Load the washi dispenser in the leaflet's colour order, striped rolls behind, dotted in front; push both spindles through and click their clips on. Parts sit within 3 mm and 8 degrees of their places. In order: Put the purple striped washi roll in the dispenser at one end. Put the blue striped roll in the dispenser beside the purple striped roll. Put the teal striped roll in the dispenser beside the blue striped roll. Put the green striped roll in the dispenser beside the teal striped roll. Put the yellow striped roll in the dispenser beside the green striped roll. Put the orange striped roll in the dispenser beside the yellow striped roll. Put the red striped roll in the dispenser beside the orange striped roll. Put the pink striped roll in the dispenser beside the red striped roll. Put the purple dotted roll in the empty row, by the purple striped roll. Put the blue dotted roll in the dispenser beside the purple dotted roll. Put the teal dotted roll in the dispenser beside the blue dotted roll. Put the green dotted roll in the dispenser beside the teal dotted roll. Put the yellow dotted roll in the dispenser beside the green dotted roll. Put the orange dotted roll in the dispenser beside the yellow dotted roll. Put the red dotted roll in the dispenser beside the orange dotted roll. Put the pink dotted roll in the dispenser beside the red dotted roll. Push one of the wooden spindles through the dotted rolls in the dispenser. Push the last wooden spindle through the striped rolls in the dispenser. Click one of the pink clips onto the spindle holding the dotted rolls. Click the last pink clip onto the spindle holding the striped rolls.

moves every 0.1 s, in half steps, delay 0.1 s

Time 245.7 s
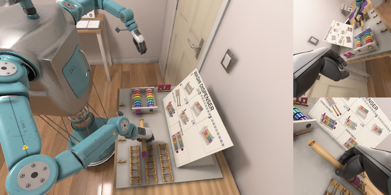C551 R510674327499600500600501509016t515530624i524562625m507562625e446600272 L499636461517599502436509576016t516469624i524438625m506438625e421583524

R555512554
R531520549
R512520537
R501514522
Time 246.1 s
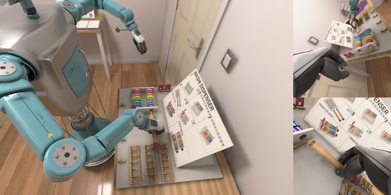C551 R521677338499600501600501509016t515530624i524562625m507562625e454603281 L499636461517599502436509576016t516469624i523438625m506438625e421583524

R499508510
hold
hold
hold
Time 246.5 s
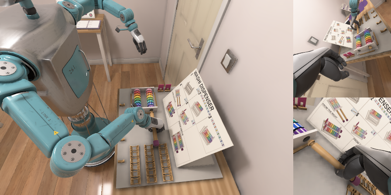C551 R521679340500600501600500509016t515530624i524562625m507562625e454604282 L499636461517599502436509576016t516469624i524438625m506438625e421583524

R499500503
R500500507
R499500510
R499500510
R500500512
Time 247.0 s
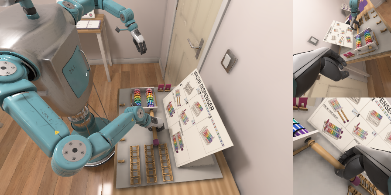C551 R520679341500600501600500509016t515530624i524562625m507562625e455605283 L499636461517599502436509576016t516469624i523438625m506438625e421583524

R500500512
R500500512
R498500513
R498500513
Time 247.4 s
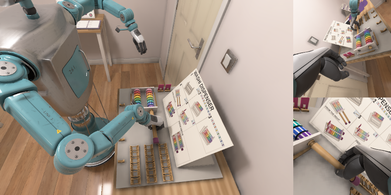C551 R520679343500600501600500509016t515530624i524562625m507562625e456605284 L499636461517599502436509576016t516469624i524438625m506438625e421583524

R498500513
R499498510
R501498509
hold
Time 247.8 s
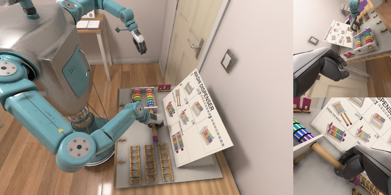C551 R520679346500600501600500509016t515530624i524562625m507562625e457606286 L499636461517599502436509576016t516469624i524438625m506438625e421583524

R499500503
hold
hold
R499500514
R498500532
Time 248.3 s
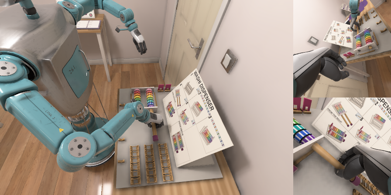C551 R520679347500600501600500509016t515530624i524562625m507562625e457607287 L499636461517599502436509576016t516469624i524438625m506438625e421583524

R495500551e521506532
R493500564
R494500569
R494500566
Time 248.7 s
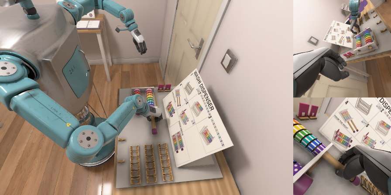C551 R519679360499600501600500509016t515530624i524562625m507562625e461609295 L499636461517599502436509576016t516469624i524438625m506438625e421583524

R495498551499500498500
R496500533t502511497i499494499m499494498
R497500515t501504499i500498499m500498499
R500500507t500499500i500501500m500501500
